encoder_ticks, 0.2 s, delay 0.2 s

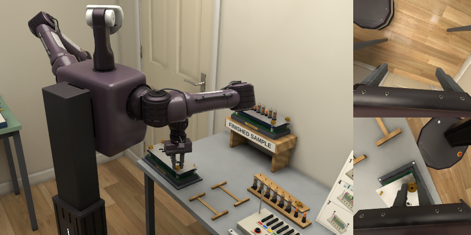R joints 92 34 -115 125 -69 -12 126, 322 -107 892, 0 0 -100, -80 60 0, 22. L joints -12 127 -28 111 -40 21 115, 344 509 966, 0 0 -100, 0 100 0, 110. Torso joints 776. Base. Camera -716 -944 1741, 70 57 -42, 63 -77 1
3094,2431,744,3472,1259,1909,3479,22,1915,3496,1730,3305,1598,2292,3354,110,776,0,0,2048

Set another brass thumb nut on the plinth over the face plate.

3087,2430,740,3465,1264,1904,3473,38,1915,3496,1730,3306,1598,2292,3355,110,776,0,0,2048
